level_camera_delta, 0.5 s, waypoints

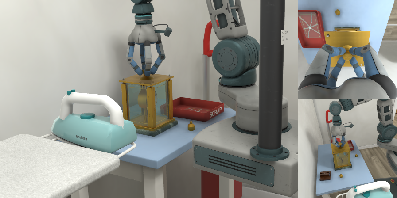R -24 352 1662, 1 100 -1, -99 0 -17, 23, tips 0 -20 157, 21 0 158, 0 21 157, -21 0 157. Base. Camera 560, -1 26 96, 100 4 0

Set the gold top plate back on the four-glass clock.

R500508500501500500494t500500499i499500499m500499499r501500499 B500500500
